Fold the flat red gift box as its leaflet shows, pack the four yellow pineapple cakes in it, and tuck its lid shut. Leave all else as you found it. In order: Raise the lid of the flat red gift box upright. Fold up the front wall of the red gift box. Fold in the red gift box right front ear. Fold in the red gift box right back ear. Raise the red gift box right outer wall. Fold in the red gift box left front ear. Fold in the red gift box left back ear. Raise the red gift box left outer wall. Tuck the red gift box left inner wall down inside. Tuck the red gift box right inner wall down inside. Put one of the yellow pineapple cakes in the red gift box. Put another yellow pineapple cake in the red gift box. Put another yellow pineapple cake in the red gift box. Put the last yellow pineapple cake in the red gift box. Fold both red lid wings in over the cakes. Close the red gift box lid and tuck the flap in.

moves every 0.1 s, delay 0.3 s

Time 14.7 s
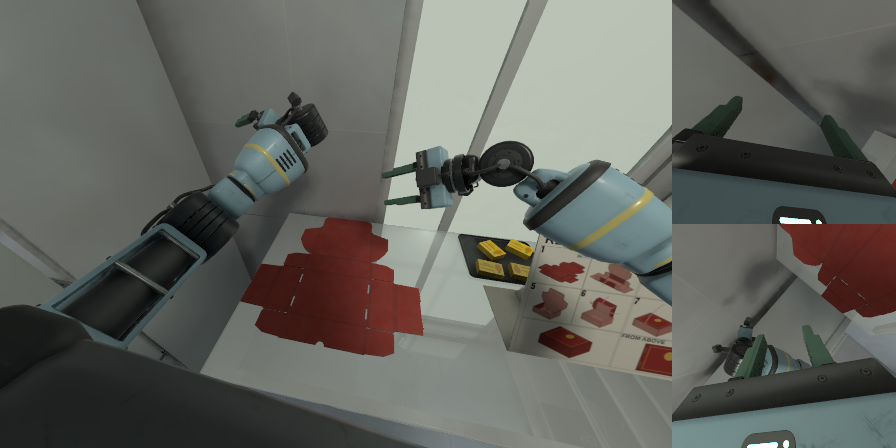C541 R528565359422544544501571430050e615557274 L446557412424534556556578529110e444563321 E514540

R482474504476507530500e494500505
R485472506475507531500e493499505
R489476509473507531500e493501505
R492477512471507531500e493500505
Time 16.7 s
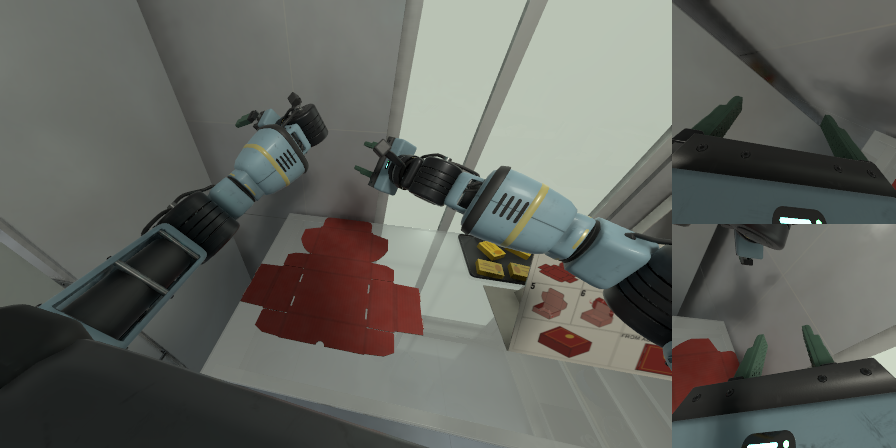C541 R519564386452523585547425547050e598556284 L446557412424534556556578529110e444563322 E514540

R498566478464524512500e480511506
R498559473467524509500e480510505
R498554468468524507500e481510504
R497549465470523505500e482510504
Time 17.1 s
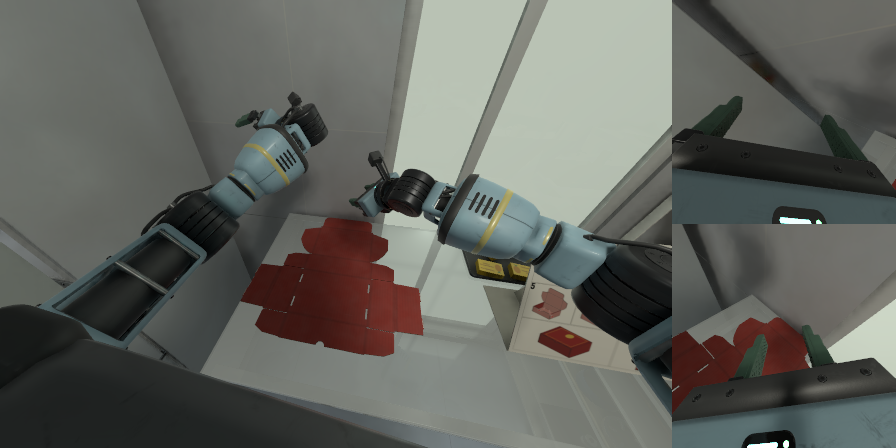C541 R519594380468561573580475555050e590560287 L446558412424534556556578529110e444563321 E514540

R497541464474521502500e483509503
R497534464477519500500e484508502
R497528465479517499500e485507502
R497523467481516499500e487506502
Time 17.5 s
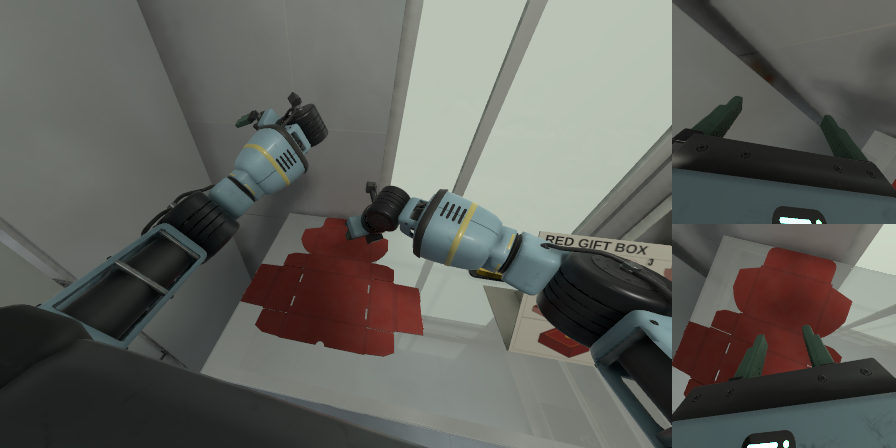C541 R518617366483587546596505527050e583564288 L446557412424534556556578529110e444563321 E514540

R497518470483514498500
R498514474485512497500
R498512477487510497500
R499508481490508498500
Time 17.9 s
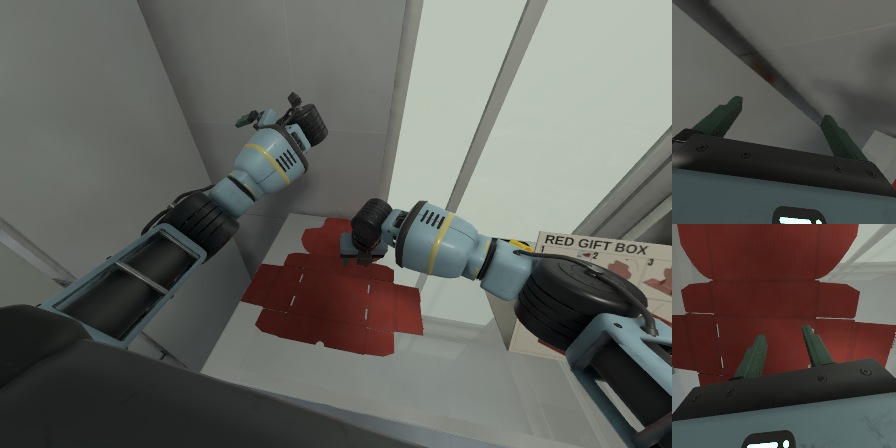C541 R517629351493598521600508499050e577567289 L446557412424534556556578529110e444563321 E514540

R499506485493506498500
R499504489495504498500
R499502494497502499500
R500501498
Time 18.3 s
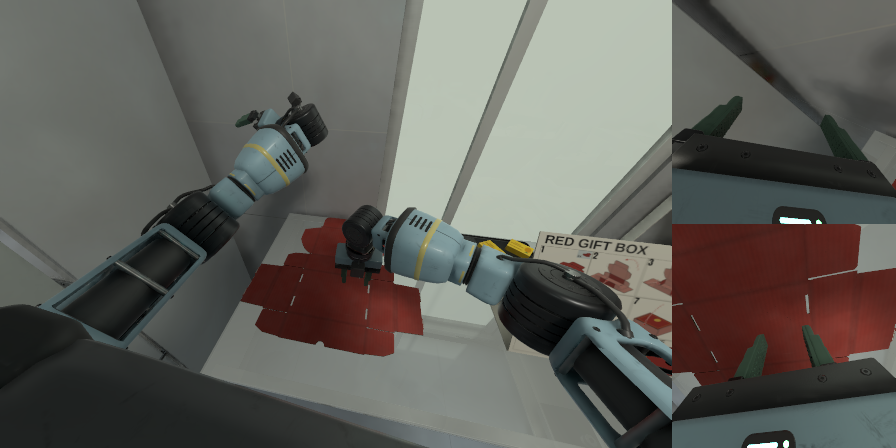C541 R516633342498600504599502484050e574570289 L446557412424534556556578529110e445563321 E514540

hold
R500500500
hold
R500500500 L501501500
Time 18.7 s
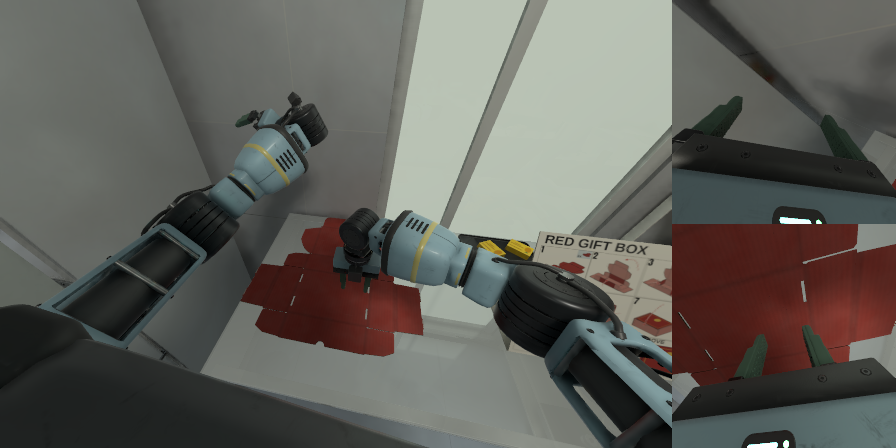C541 R516634339500600500598500481050e573570289 L446557412424534556556578529110e444563322 E514540

R500511500e497502500 L506507499500501497500
R500526500e493509498 L513515497500503494500
R500529500499500499500e492513497 L522526495499506491500
R500524500e493512498 L530534493499508487500
R500519500e496509498 L534539492499508485500
R500516500e497507497 L536540492499509484500
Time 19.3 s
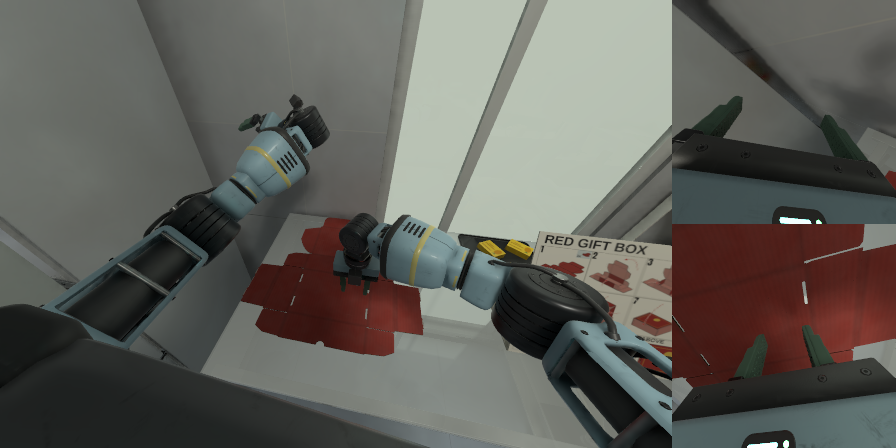C541 R516642340500600500598500481050e571574288 L450562411428538558561574527110e445567321 E514540

R506511498e504505497 L536543492498509483500
R513509496 L536544492498509483500
R524509493 L537544493498510483500
R532510491499501500500 L538542492498510483500
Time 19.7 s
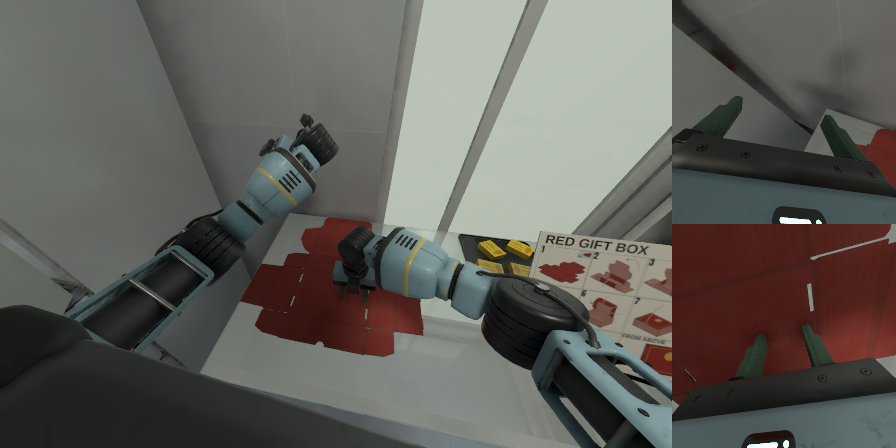C541 R516648340500600500598500481050e570576288 L465579407447554566580558517110e446579317 E514540

R536510491 L538540492499509483500
R536510491 L538541492499509483500
R536510490 L537543492499510484500
R536510490e530500490 L537542493499510484500
